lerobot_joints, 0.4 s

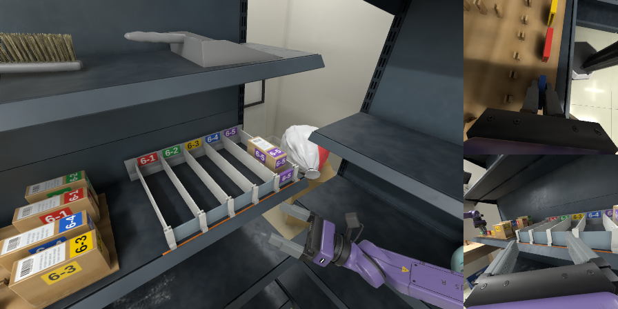R joints 91 76 63 122 56 -40 38, 472 -119 967, 40 90 15, 91 -41 1, 94. L joints 81 132 98 90 87 117 -137, 191 636 941, 27 -43 -86, -85 -53 0, 15. Torso joints 665. Base. Head 0 34. Camera 138 0 1399, 82 0 -57, 0 -100 0
{"right_j1.pos": 90.9, "right_j2.pos": 75.9, "right_j3.pos": 62.9, "right_j4.pos": 122.5, "right_j5.pos": 56.2, "right_j6.pos": -40.3, "right_j7.pos": 37.7, "right_grip.pos": 100, "left_j1.pos": 80.7, "left_j2.pos": 131.6, "left_j3.pos": 98.0, "left_j4.pos": 90.0, "left_j5.pos": 86.7, "left_j6.pos": 117.3, "left_j7.pos": -136.5, "left_grip.pos": 16, "t1.pos": 664.8, "forward.pos": 0.0, "left.pos": 0.0, "turn_left.pos": 0.0, "pan.pos": 0.0, "tilt.pos": 34.5}

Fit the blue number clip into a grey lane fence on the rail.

{"right_j1.pos": 90.9, "right_j2.pos": 76.0, "right_j3.pos": 62.9, "right_j4.pos": 122.4, "right_j5.pos": 56.1, "right_j6.pos": -40.4, "right_j7.pos": 37.8, "right_grip.pos": 100, "left_j1.pos": 78.8, "left_j2.pos": 131.7, "left_j3.pos": 102.3, "left_j4.pos": 89.8, "left_j5.pos": 86.1, "left_j6.pos": 120.9, "left_j7.pos": -136.9, "left_grip.pos": 11, "t1.pos": 664.8, "forward.pos": 0.0, "left.pos": 0.0, "turn_left.pos": 0.0, "pan.pos": 0.0, "tilt.pos": 34.5}
